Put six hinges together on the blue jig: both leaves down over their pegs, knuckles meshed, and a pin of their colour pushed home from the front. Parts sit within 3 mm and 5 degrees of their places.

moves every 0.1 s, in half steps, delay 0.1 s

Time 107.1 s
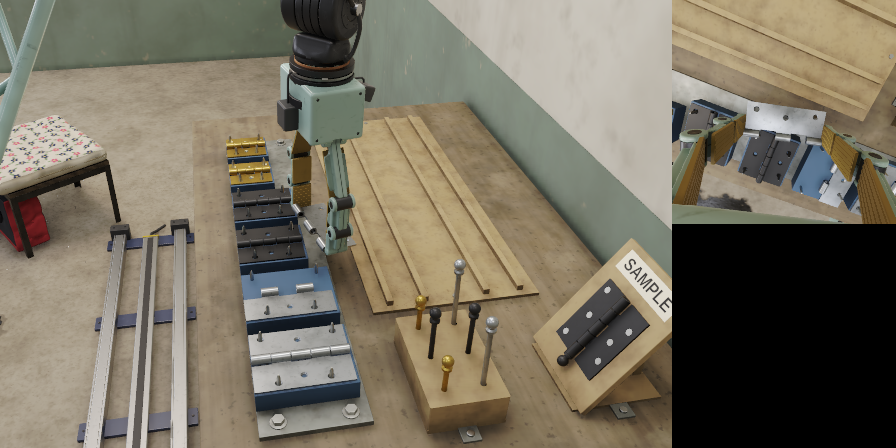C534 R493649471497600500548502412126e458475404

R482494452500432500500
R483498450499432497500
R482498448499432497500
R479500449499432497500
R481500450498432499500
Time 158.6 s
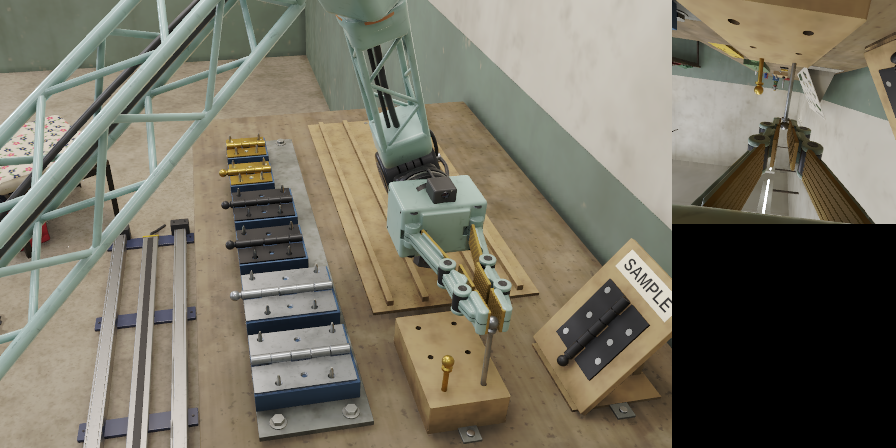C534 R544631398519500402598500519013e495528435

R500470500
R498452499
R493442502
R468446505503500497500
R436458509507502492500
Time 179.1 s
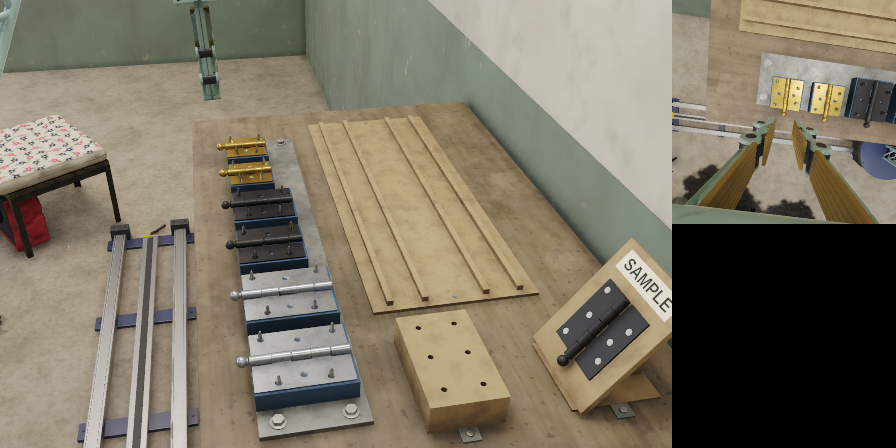C534 R442624550504600501518500402030e425498440

done
